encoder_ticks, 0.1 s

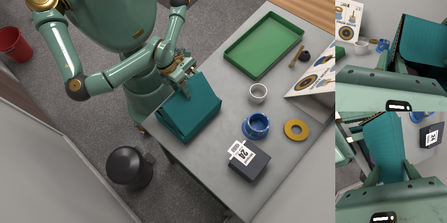R joints 72 23 -83 104 81 -105 19, 484 -53 193, 41 3 -91, 91 5 41, 66. L joints 14 10 -58 91 -55 -71 110, 484 51 135, 100 7 -3, 7 -100 -1, 22. Torso joints 449. Base. Camera 860 -309 1053, -37 17 -91, 65 75 -13
2862,2310,1109,3232,2965,849,2266,66,2204,2163,1393,3085,1426,1239,3301,22,449,0,0,2048

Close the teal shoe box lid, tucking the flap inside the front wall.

2862,2310,1109,3233,2964,849,2267,66,2159,2173,1384,3131,1406,1216,3296,22,449,0,0,2048
